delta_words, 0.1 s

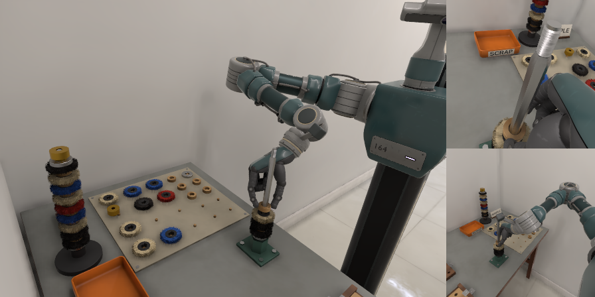R 127 393 552, 1 91 -42, -100 1 0, 15, tips 15 25 125, 15 66 125, 7 44 67, -10 41 60, -21 40 54. Base. Camera 535, 3 43 90, 100 -8 0

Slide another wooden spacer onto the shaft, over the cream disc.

R down 13 tipaway 0 close 15t500504499i500496499m500500500r500500500l501500500 B500500500
